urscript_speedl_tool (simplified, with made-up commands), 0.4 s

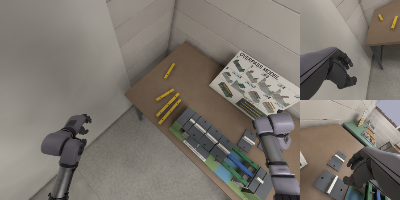R 647 774 72, 0 100 0, 78 0 -62, 31, tips 15 24 124, 22 70 126, 5 70 126, -11 40 66, -27 38 60. L -332 727 135, 0 100 -1, 0 -1 -100, 32, tips 15 -23 124, 23 -70 125, 5 -70 125, -11 -40 66, -27 -37 59. Base. Head 0 69. Camera 935, 0 93 36, 100 0 0

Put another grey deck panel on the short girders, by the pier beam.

right: speedl(in_tool([0.000, 0.000, 0.000, 0.00, 0.00, 0.00]), a=5)
right: rq_move(172)
right: set_thumb([0.000, 0.000, 0.000])
right: set_index([0.000, 0.000, 0.000])
right: set_middle([0.000, 0.000, 0.000])
right: set_ring([0.000, 0.000, 0.000])
right: set_little([0.000, 0.000, 0.000])
left: speedl(in_tool([0.000, 0.000, 0.000, 0.00, 0.00, 0.00]), a=5)
left: rq_move(169)
left: set_thumb([0.000, 0.000, 0.000])
left: set_index([0.000, 0.000, 0.000])
left: set_middle([0.000, 0.000, 0.000])
left: set_ring([0.000, 0.000, 0.000])
left: set_little([0.000, 0.000, 0.000])
set_base([-0.094, -0.217, 0.014])
set_head([0.00, 0.00])
